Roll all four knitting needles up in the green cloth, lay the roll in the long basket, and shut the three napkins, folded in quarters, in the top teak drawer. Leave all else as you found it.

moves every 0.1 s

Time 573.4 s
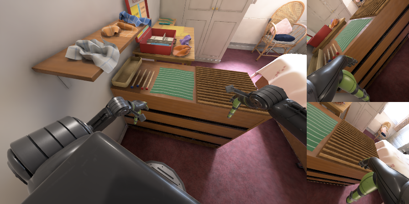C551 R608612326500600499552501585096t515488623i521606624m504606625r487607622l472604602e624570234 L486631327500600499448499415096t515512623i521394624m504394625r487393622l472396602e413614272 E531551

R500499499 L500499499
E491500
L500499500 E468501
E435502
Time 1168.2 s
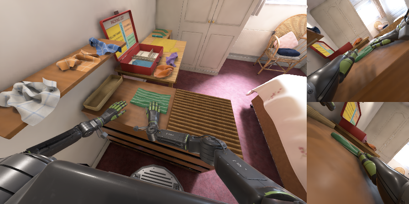C550 R496668355498586550508450586030t556604574i527643597m504654601r481647592l460622585e559609278 L443653344532586539455550426030t555396574i527357597m504347602r482356598l460377585e379592251 E512550

Rr500502500 Le502503498
Rm500499501r501500502 Le501502498
Rr501497504 Le501502498
Le502502498
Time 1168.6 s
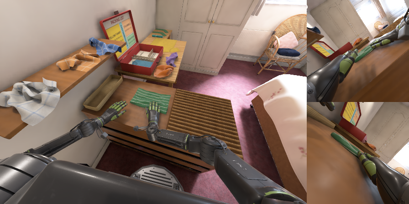C550 R496668355498586550508450586030t556604574i527643597m504654602r482646596l460622585e559609278 L443653344532586539455550426030t555396574i527357597m504347602r482356598l460377585e379592251 E512550

Le502503497
Le503505496
Rm501499501 Le504506495
Le505508493
Le505508493
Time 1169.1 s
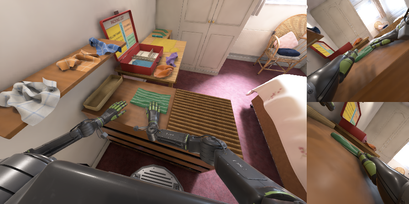C550 R496668355498586550508450586030t556604574i527643597m505653602r482645597l460622585e559609278 L443653344532586539455550426030t555396574i527357597m504347602r482356598l460377585e379592250 E512550

Le505508493
Le505508493
Rm500499501 Le505508493
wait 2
R501498499m499500501
R502494499 L503497498499499501500
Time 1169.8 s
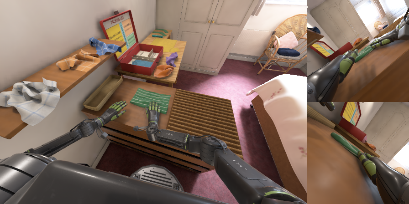C550 R496668355498586550508450586030t556604574i527643597m505654602r482645597l460622585e559609278 L443653344532586539455550426030t555396574i527357597m504347602r482356598l460377585e379592251 E512550

R504489499 L505495497498497501500
R505486498m500501498 L507494497498496501500
R505484498 L508494497498495501500
R507482498500501501500 L510493497497494501500
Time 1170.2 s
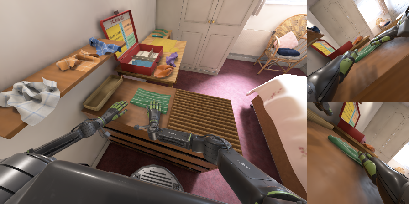C550 R497662355498587550508450586029t556604574i527643597m504652604r482645597l460622585e563608279 L445651343528588538459547422030t555396574i527357597m504347602r482356598l460377585e379592250 E512550

R509480499498501502500m500501498 L511492497496494502500
R511478500496502503500m500502497e515491506 L513490498495495502500
R512476501495503503500 L514489498495495502500
R514475502494504504500m500503497 L515489498494494503500
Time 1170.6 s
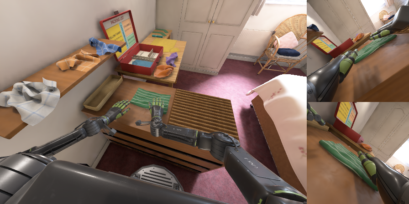C550 R502653355496589546512455588028t556604574i527643597m504651605r482645597l460622585e570605280 L450648342522591534465540416030t555396574i527357597m504347602r482356598l460377585e380593253 E512550

R514476501493504505500 L516490498493494503500
R514477502493504505500m500503496 L515490499494495503500
R513480502494504504500m500502497 L513491498495495502500
R510483501495503503500m500500499e508490505 L511492499496496502500
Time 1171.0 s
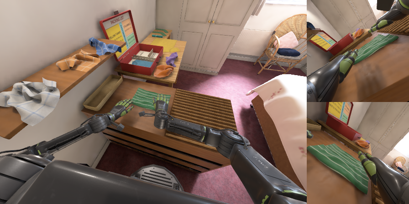C550 R507644355492593537521465591030t556604574i527643597m504654601r482645597l460622585e576602281 L456644341516595527471531409030t555396574i527357597m504347602r482356598l460377585e382595258 E512550

R508487501496502503500m500499501 L509493499497497501500
R504492500
L502498499499500500500
hold
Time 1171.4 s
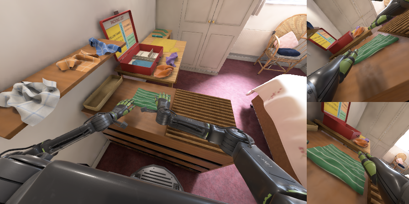C550 R509641355490594534523469592030t556604574i527643597m504653602r482645597l460622585e578600282 L458643341515596524473527408030t555396574i527357597m504347602r482356598l460377585e383597260 E512550

hold
hold
R501499499 Le505510492
Le512521484
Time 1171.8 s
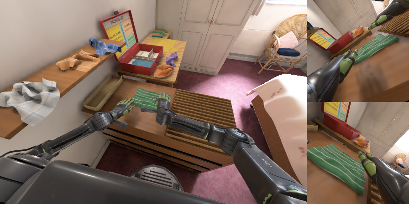C550 R509641355490594534523469592030t556604574i527643597m504653602r482645597l460622585e578600282 L458643341515596524473527408030t555396574i527357597m504347602r482356598l460377585e384598259 E512550

Le517525480
Le521525480
Le524526480
Le526526481
